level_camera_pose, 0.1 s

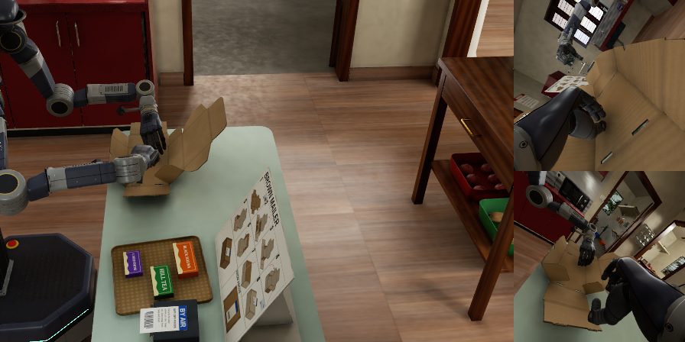R -302 1164 1525, 5 91 41, 9 -41 91, 25, tips 16 20 106, 16 76 107, 6 43 74, -10 40 66, -22 39 59. L -311 1293 1789, 31 86 -40, 2 42 91, 4, tips 13 -38 124, 21 -57 125, 4 -57 125, -12 -58 122, -27 -60 109. Base. Camera 2054, 2 60 80, 100 -4 0
R425791631505591541509459591025t500500500i500500500m500500500r500500500l500500500 L422823697531586460502542591004t500500500i500500500m500500500r500500500l500500500 B500500500

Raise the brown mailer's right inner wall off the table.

R426796618509585552513448584026t500498500 L421827697529587460502541591026t511521504
